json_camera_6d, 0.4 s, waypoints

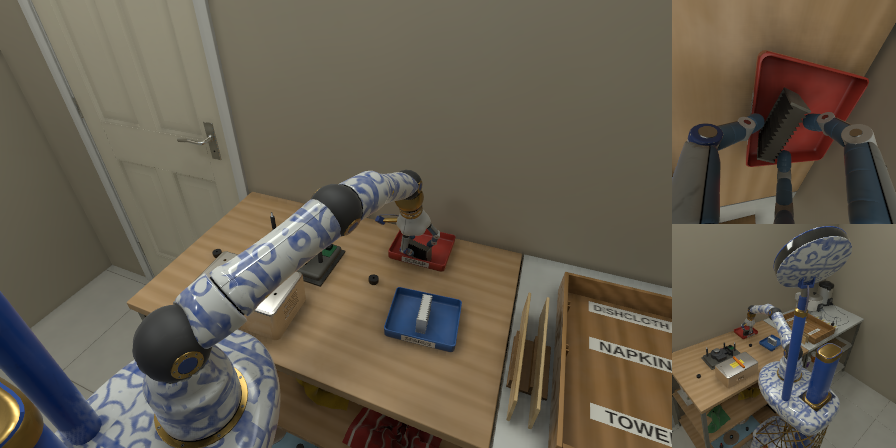R 237 57 1188, 25 61 75, 62 -70 36, 51, tips 0 -34 146, 29 17 146, -29 17 146. Base. Camera 828, -5 -80 -60
{"arm": {"position": [0.237, 0.057, 1.188], "rotation": [-0.743, -0.373, 0.556, 0.620, -0.698, 0.360], "gripper": 0.051, "thumb": [0.000, -0.034, 0.146], "index": [0.029, 0.017, 0.146], "middle": [-0.029, 0.017, 0.146]}, "base": [0.000, 0.000, 0.000]}

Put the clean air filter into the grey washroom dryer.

{"arm": {"position": [0.234, 0.027, 1.140], "rotation": [-0.628, -0.481, 0.612, 0.746, -0.597, 0.295], "gripper": 0.051, "thumb": [0.000, -0.035, 0.147], "index": [0.028, 0.017, 0.146], "middle": [-0.028, 0.017, 0.146]}, "base": [0.000, 0.000, 0.000]}
